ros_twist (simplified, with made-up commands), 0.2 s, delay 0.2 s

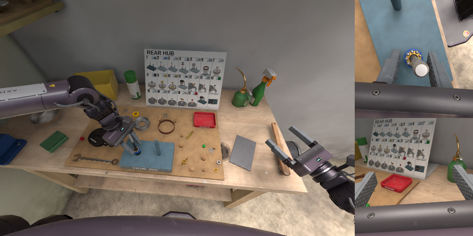R 418 -336 207, 86 52 0, 52 -86 0, 110. L 391 200 106, -17 -40 -90, -93 37 1, 38. Base. Camera 130 5 628, 63 5 -78, 8 -100 0

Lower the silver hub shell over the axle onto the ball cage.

right_twist: {linear: {x: 0.000, y: 0.000, z: 0.000}, angular: {x: 0.00, y: 0.00, z: 0.00}}
right_gripper: {position: 0.110}
left_twist: {linear: {x: 0.156, y: 0.153, z: 0.026}, angular: {x: 0.26, y: -0.11, z: 0.45}}
left_gripper: {position: 0.054}
cmd_vel: {linear: {x: 0.000, y: 0.000}, angular: {z: 0.00}}
